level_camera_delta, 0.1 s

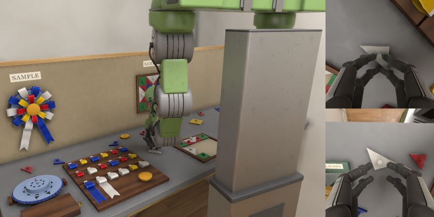R 466 545 1332, 0 100 0, -76 0 -65, 32, tips 18 -24 146, 18 24 146, -18 24 147, -18 -24 147. L -36 569 1159, -1 100 0, -97 -1 26, 13, tips 18 13 147, 18 -16 146, -18 -6 147, -18 7 147. Base. Camera 1452, 0 31 95, 100 0 0

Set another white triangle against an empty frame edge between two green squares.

R500500500500500500501t500500500i500500500m500500499r500500499 L500500500500500500487t500495498i500506498m500507496r500494496 B500500500
